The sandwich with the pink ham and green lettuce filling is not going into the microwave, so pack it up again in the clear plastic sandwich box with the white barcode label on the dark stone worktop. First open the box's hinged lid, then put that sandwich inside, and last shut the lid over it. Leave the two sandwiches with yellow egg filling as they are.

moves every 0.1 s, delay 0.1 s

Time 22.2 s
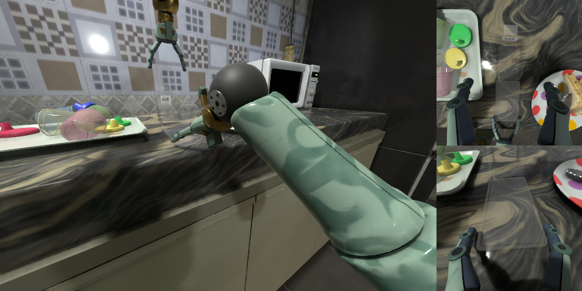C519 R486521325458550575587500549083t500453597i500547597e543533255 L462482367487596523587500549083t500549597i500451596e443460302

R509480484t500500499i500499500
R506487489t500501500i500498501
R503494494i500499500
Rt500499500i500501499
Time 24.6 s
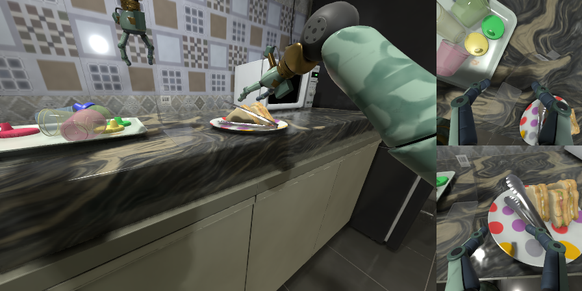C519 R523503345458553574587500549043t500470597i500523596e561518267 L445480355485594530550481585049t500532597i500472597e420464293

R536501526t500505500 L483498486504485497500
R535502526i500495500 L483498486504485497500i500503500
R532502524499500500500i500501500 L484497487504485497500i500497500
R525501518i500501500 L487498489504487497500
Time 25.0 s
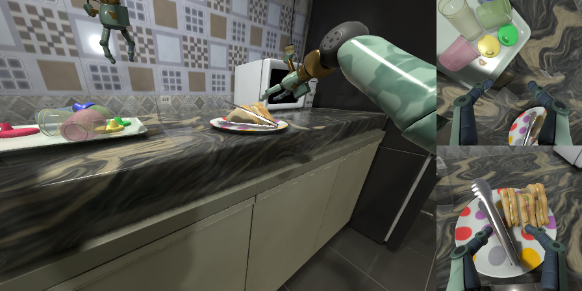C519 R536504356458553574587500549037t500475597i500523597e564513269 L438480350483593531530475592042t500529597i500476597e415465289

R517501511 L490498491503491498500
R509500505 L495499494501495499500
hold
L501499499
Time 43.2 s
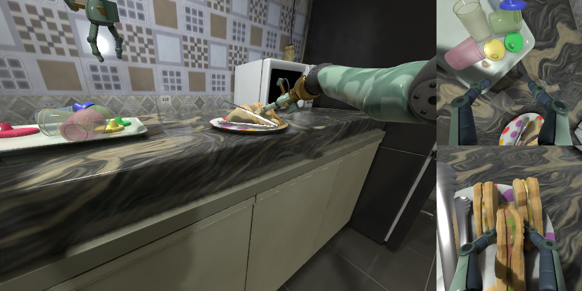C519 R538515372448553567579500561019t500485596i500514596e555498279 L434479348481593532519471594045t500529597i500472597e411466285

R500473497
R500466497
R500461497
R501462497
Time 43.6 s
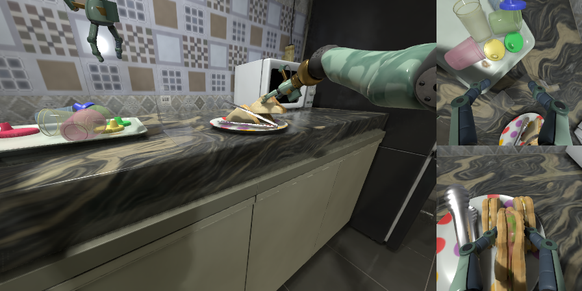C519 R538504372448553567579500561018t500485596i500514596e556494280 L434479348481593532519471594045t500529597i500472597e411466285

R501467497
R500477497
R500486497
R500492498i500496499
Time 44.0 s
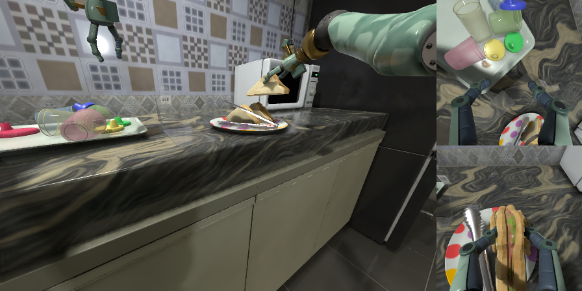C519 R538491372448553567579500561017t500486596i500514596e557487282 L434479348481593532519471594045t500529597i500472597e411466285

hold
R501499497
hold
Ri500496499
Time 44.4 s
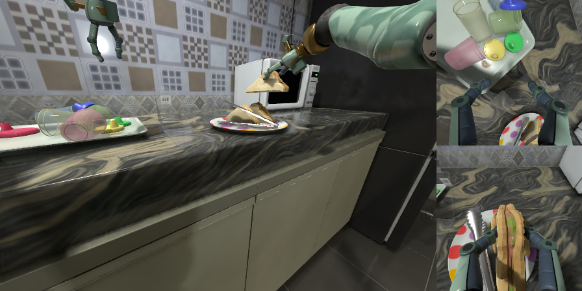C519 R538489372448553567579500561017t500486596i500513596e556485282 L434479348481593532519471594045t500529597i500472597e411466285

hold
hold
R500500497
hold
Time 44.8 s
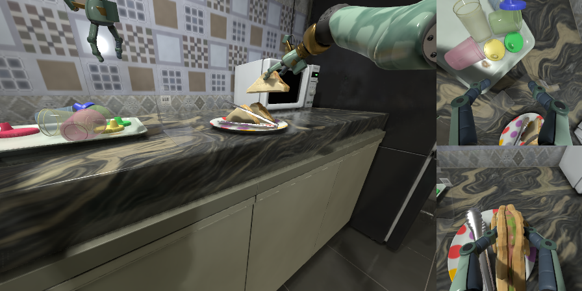C519 R538489372448553567579500561016t500486596i500513596e556486282 L434479348481593532519471594045t500529597i500472597e411466285

Ri500497499
hold
Ri500498500
hold
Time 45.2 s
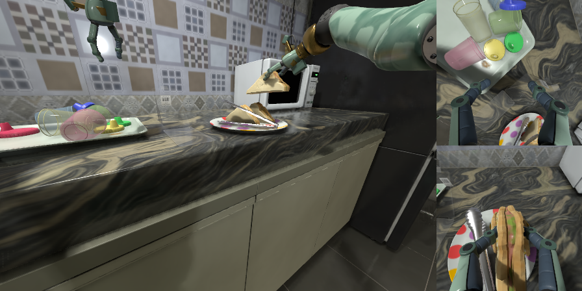C519 R538489372448553567579500561016t500486596i500513596e556486282 L434479348481593532519471594045t500529597i500472597e411466285

Rt500502500
hold
hold
Ri500498499
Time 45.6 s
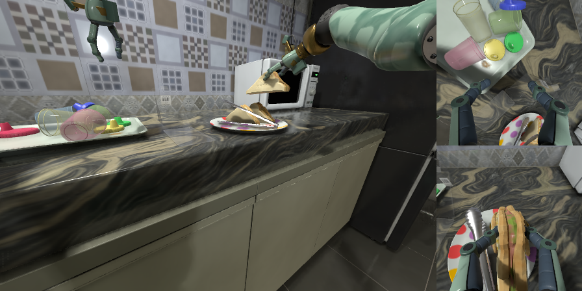C519 R538489372448553567579500561017t500486596i500514597e556486282 L434479348481593532519471594045t500529597i500472597e411466285

hold
Ri500498500
hold
hold
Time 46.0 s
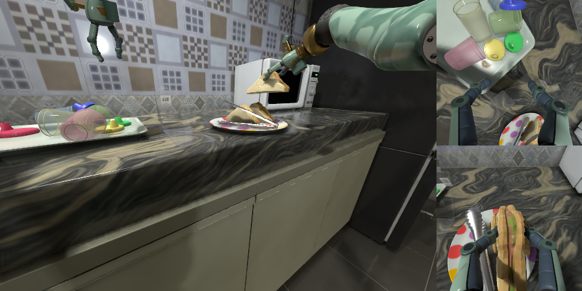C519 R538489372448553567579500561017t500486597i500514597e556486282 L434479348481593532519471594045t500529597i500472597e411466285

hold
hold
hold
hold
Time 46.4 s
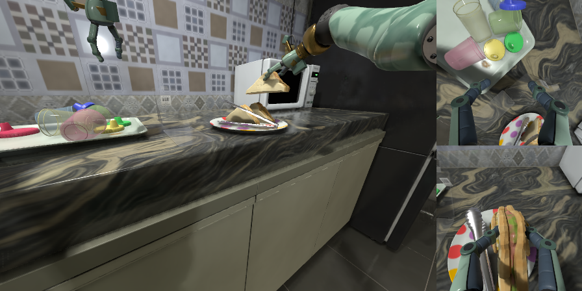C519 R538489372448553567579500561018t500486597i500514597e556486282 L434479348481593532519471594045t500529597i500472597e411466285

hold
hold
R498498495
R493496491
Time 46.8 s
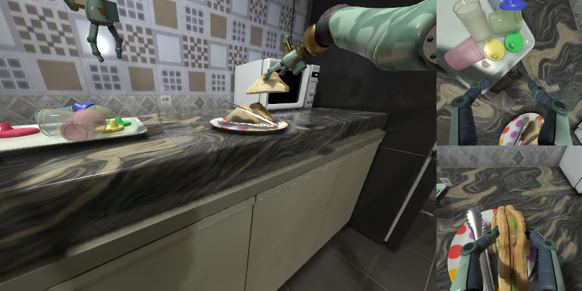C519 R538489372448553567579500561018t500486597i500514597e556486282 L434479348481593532519471594045t500529597i500472597e411466285

R487494487500501500500e505512496
R481492482500502500500
R474491477500502500500
R467490473500502500500
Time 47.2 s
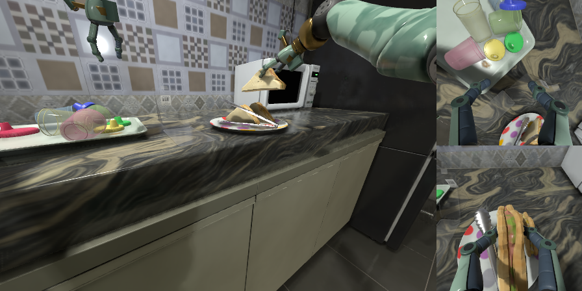C519 R532487367449553568580500560018t500486597i500514597e559491280 L434479348481593532519471594045t500529597i500472597e411466285

R461492472500502500500
R458495473500503500500
R457498474500503501500
R457499475500503501500
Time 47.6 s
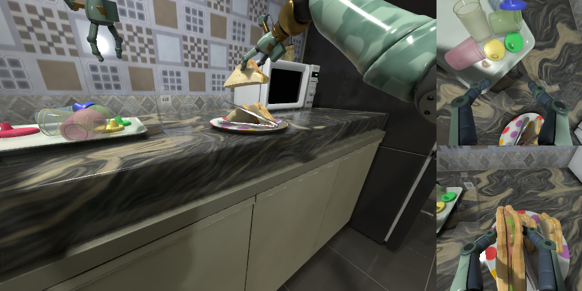C519 R515484356452553570582499557018t500486597i500514597e556499279 L434479348481593532519471594045t500529597i500472597e411466285

R458503476500503500500
R459507477500503500500
R462513480500502500500
R466520483500502500500
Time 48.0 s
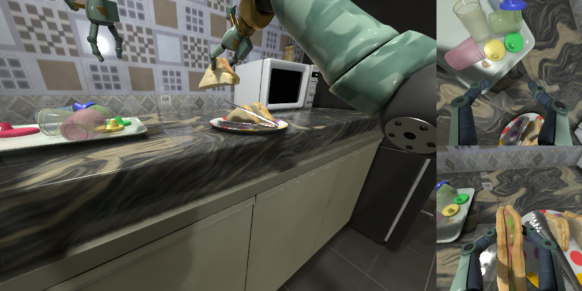C519 R497486346455553572585500553018t500486597i500514597e547504279 L434479348481593532519471594045t500529597i500472597e411466286

R472526487
R476528490500501500500
R480526492500501500500
R485523494500501500500e493510494
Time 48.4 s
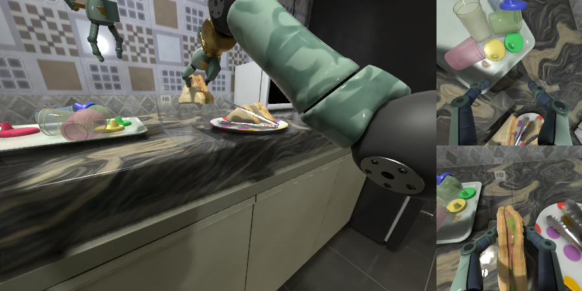C519 R483496341457553573586500551018t500486597i500514597e540511275 L434479348481593532519471594045t500529597i500472597e412466286

R490516496e496506496 Le500497500
R495509497e497503497
R498504498e498501499
hold
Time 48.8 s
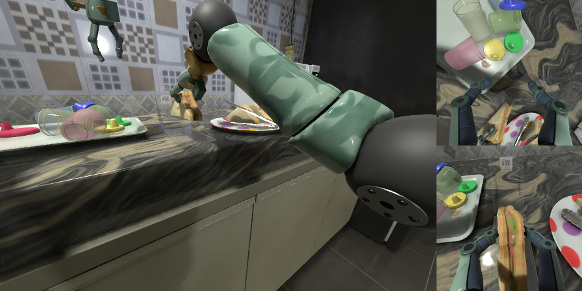C519 R478504339457553573586500550017t500486597i500514597e538515273 L434479348481593532519471594045t500529597i500472597e411465285

hold
hold
R501499498501501500500
hold
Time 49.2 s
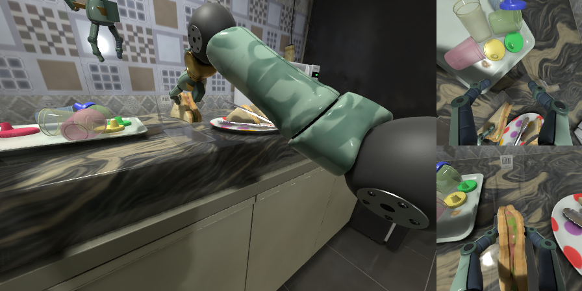C519 R478505339457553573586500550017t500486597i500514597e538515273 L434479348481593532519471594045t500529597i500472597e411465285

R501501498500500500500
R501504499
R501510499
R502516499
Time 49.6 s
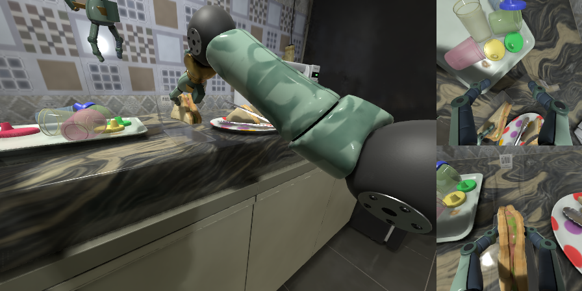C519 R478506339458553574587500550017t500486597i500514597e538515273 L434479348481593532519471594045t500529597i500472597e411465285

R502518498
R502515498
R501511499
R501508499
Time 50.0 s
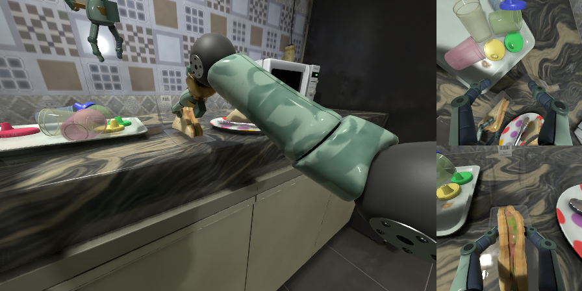C519 R479514339458553574587500550017t500486597i500514597e539520269 L434479348481593532519471594045t500529597i500472597e411465285

R501505499
R501502499
hold
hold
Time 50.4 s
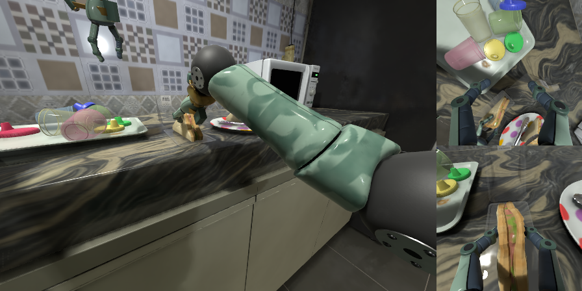C519 R479516339458553574587500550017t500486597i500514597e539520269 L434479348481593532519471594045t500529597i500472597e411465285

hold
Rt500497500i500504500
hold
Rt500497500
Rt500497500i500504500
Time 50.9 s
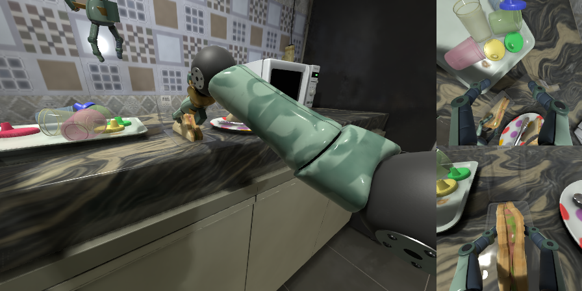C519 R479516339458553574587500550024t500483597i500518597e539520269 L434479348481593532519471594045t500529597i500472597e411465285

Rt500496500i500504500
Ri500504500
Rt500496500i500504500
Rt500496500i500504500
Ri500504500
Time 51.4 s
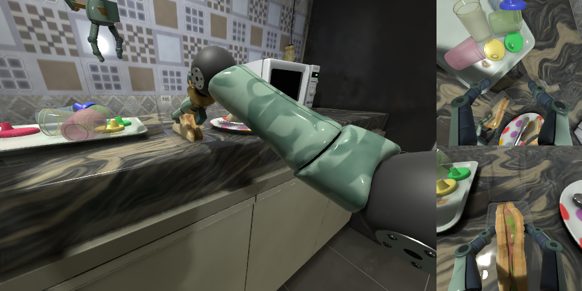C519 R479516339458553574587500550032t500479597i500522597e539520269 L434479348481593532519471594045t500529597i500472597e411465285

Rt500496500i500504500
Ri500504500
Rt500497500
Rt500497500
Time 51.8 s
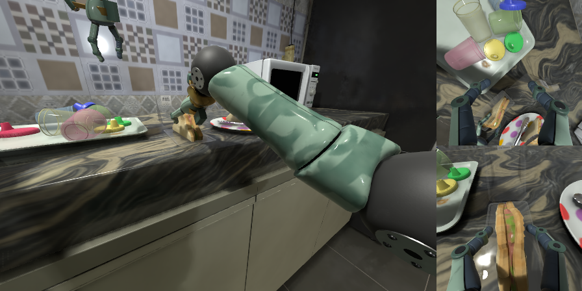C519 R479516339458553574587500550042t500474597i500527597e539520269 L434479348481593532519471594045t500529597i500472597e411465285

hold
hold
R501499500
hold
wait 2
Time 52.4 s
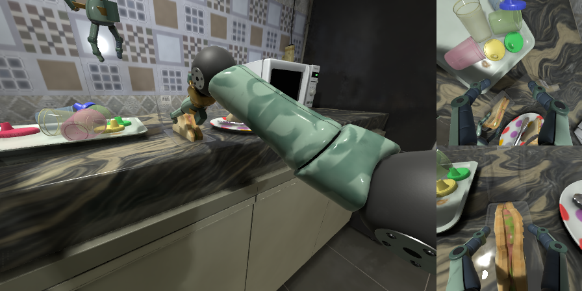C519 R479516340458553574587500550046t500472597i500528597e539520269 L434479348481593532519471594045t500529597i500472597e411465285

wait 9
R503494494 L503500502502499500500
R506489489 L505501507503497499500
R511482482e511499501 L508502514505494498500
R516476478500499500500 L511503520506491498500
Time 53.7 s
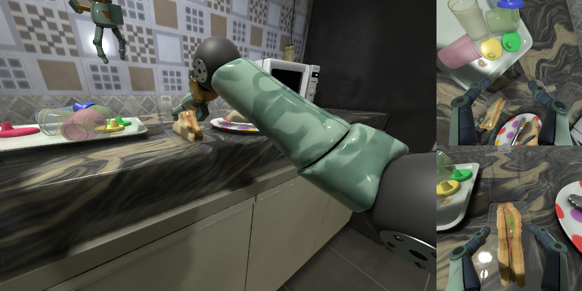C519 R480513337458553574587500550046t500472597i500528597e540521269 L436480350481592535515468594045t500529597i500472597e412466286

R525473485499498499500 L513503523508489498500
R534474496497497498500 L514503524509489497500
R540476507496496497500 L513504525508489497500
R542478514495495496500 L513504525508489498500
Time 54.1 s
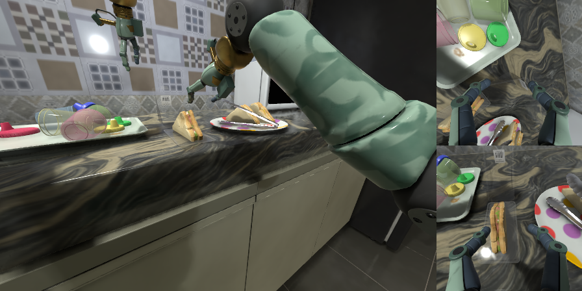C519 R495501333456557570584499553046t500472597i500528597e550516271 L441482363478588542497456590045t500529597i500472597e421466293

R543480517495494496500 L514504525508489498500
R543480518495494497500 L514505524509489497500
R543480518495494497500 L513508524509489497500
R543480518496495497500 L512512524508489498500
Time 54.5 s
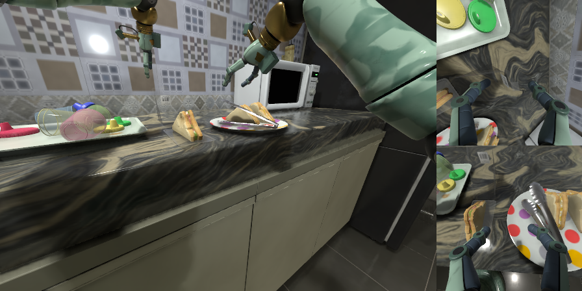C519 R513492341454564561579499561046t500472597i500528597e559506275 L447485375474583549480445581045t500529597i500472597e430466299

R541482517496495496500 L512516521507490498500
R537483515496495497500 L510517517506492498500
R527487510497497498500 L507514512505494499500
R516492506498498498500 L504509506503497499500
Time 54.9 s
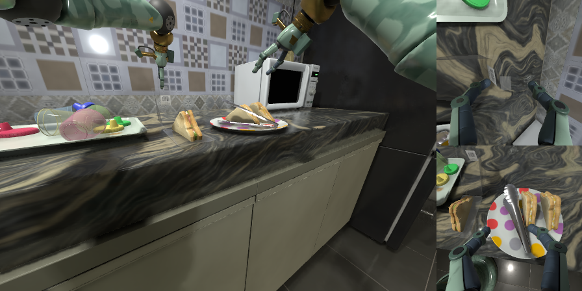C519 R527486348453569554575500566046t500472597i500528597e563497277 L451491383470580553470440574045t500529597i500472597e438469302

R508496502 L502504501
R502498499500500500500
hold
hold
hold
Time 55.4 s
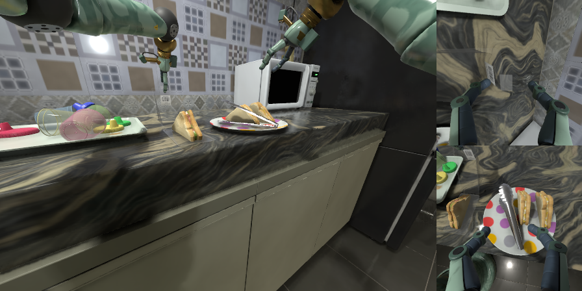C519 R530485349453571553574500567046t500472597i500528597e564493278 L451493384470579553468439572045t500529597i500472597e440470303

hold
hold
L500499497
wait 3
L500506498500499500500
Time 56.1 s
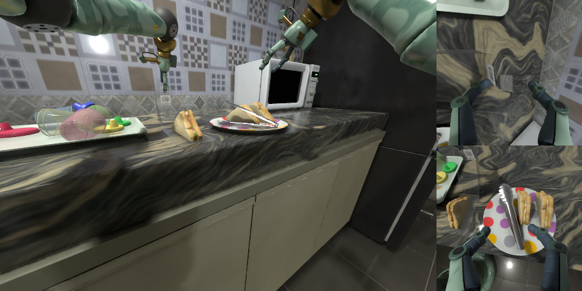C519 R530485349453571553574500567046t500472597i500528597e564493278 L451493384470579553468439572045t500529597i500472597e440470303

L500512497498499499500
L503512493495499497500
L507508488492499495500
L510497482489500494500
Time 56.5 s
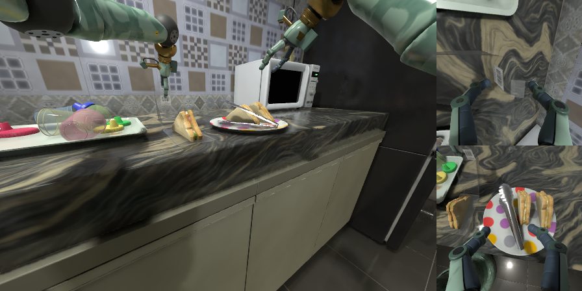C519 R530485349453571553574500567046t500472597i500528597e564493278 L452498382471583548465444575045t500529597i500472597e440472303

L512485478488500493500
R501499498 L514478475488500493500
L516477472490500494500t500500499
L517480470493500496500
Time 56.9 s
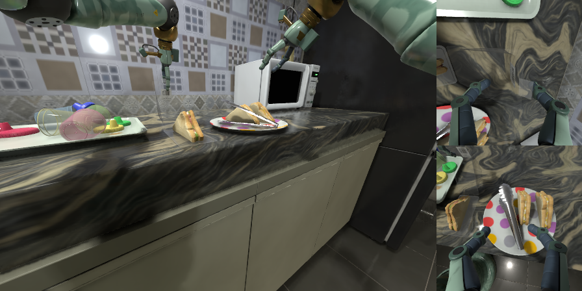C519 R530485349453571553574500567046t500472597i500528597e564493278 L458492373480592533460462583046t500529597i500472597e440468303

L517483470496500498500
L514487475
L512492480
L510495483501500500500
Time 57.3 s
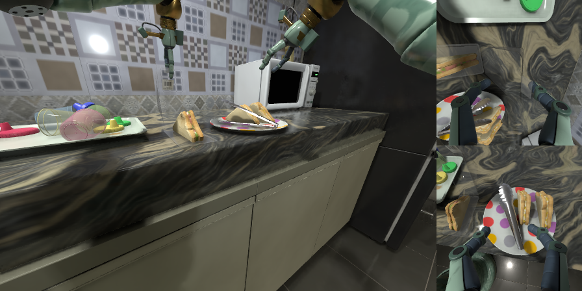C519 R530485349453571553574500567046t500472597i500528597e564493278 L464485362483594528459467585046t500529596i500472597e437466301

L509496483
L513497477501500501500e495494497
L517498472502500501500e493489495
L516499474502500501500e496488496
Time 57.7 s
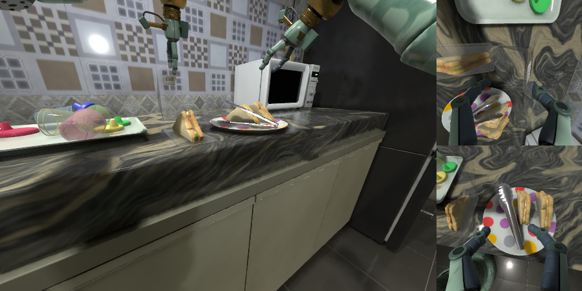C519 R530485349453571553574500567046t500472597i500528597e564493278 L469484353482594530460465585046t500529596i500472597e434465300

L512500480502500501500e498491497
L511500485504500502500e501493499
L511502487506500503500e503494500
L513509483508500505500
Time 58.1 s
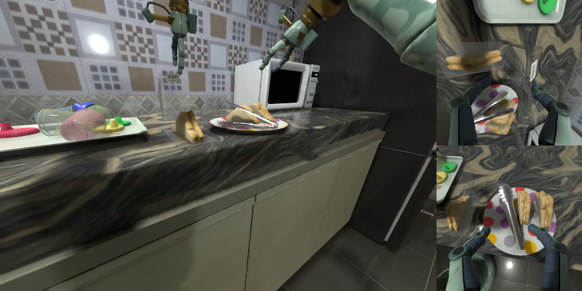C519 R530485349453571553574500567046t500472597i500528597e564493278 L475485345479591536461458582046t500529596i500472597e431460298

L515517477509500506500e504501502
L516522474509500505500e505499502
L515525474509500505500e508502504
L513528477509500506500e512505506
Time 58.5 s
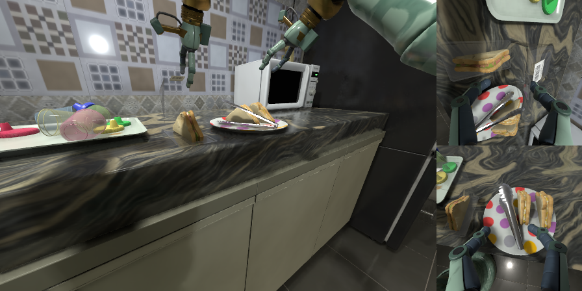C519 R530485349453571553574500567046t500472597i500528597e564493278 L481493337472584547464446576046t500529596i500472597e432460298

L512530479510500506500e515501506
L511532482511500506500e520500507
L510532484511500506500e525501508
L509529484510500506500e530498507
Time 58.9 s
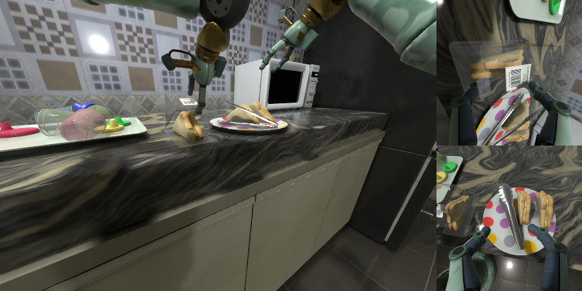C519 R530485349453571553574500567046t500472597i500528597e564493278 L486506329465573559470432567046t500529596i500472597e438461301

L509523483507500505500e529500506
L509510483e520501504
L508497485498500498500e509494500
L502484496492499494500e492483494
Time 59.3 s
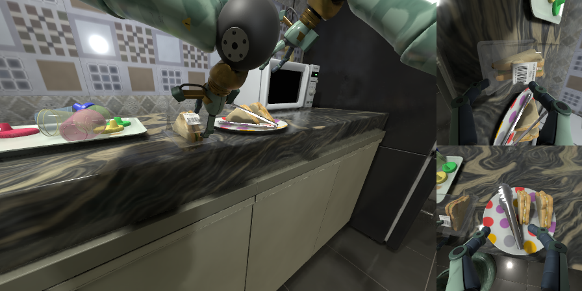C519 R530485349453570553574500567046t500472597i500528597e564493278 L490514322461566565474425561046t500529596i500472597e449460303

L495476507487500492500e477482490
L490478515485500491500
L487485519484500491500
L487489521484500491500
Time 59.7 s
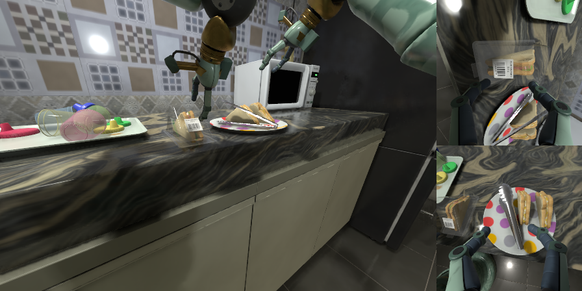C519 R530485349453570553574500567046t500472597i500528597e564493278 L487506326470581550466442574046t500529596i500472597e441454300

L487490521485500491500
L487491520485500491500
L487491520485500491500
L490492516488500492500
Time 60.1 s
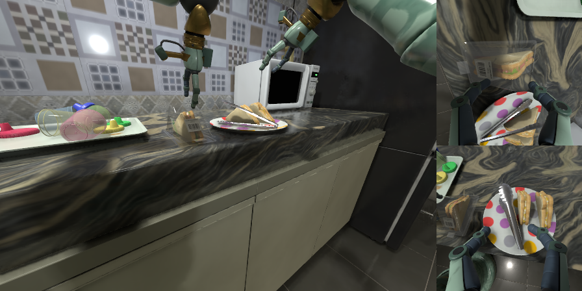C519 R530485349453571553574500567046t500472597i500528597e564493278 L482502335482594529459466585046t500529596i500472597e432456297

L493494511491500494500
L496496506
L499498501499500499500
hold
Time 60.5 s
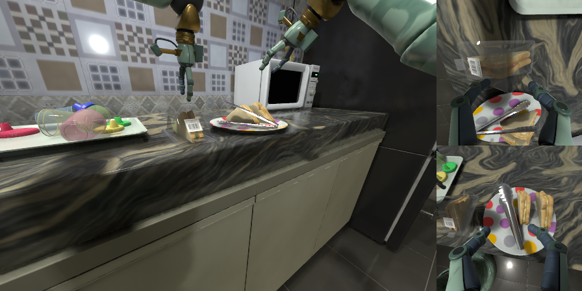C519 R530485349453571553574500567046t500472597i500528597e564493278 L479500340489598518457479588046t500529596i500472597e431458297

hold
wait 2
L500500499
hold
hold
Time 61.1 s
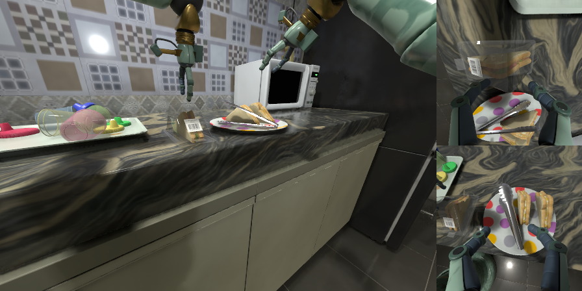C519 R530485349453571553574500567046t500472597i500528597e564493278 L479501340490598518457479588046t500529596i500472597e430458297

hold
L500506497
L500512496500501501500
L500514496
L500514497
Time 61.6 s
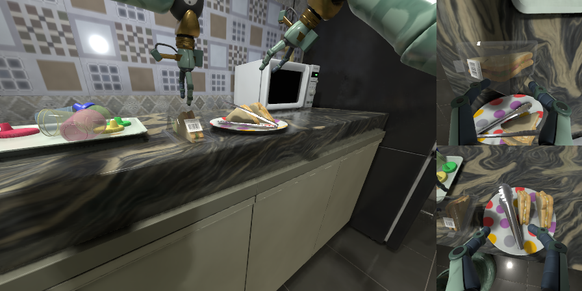C519 R530485349453571553574500567046t500472597i500528597e564493278 L479503339489598518458479588046t500529596i500472597e430459297

L500512498
L500510498
L500509498t500500501
L500510499t500498501i500501500
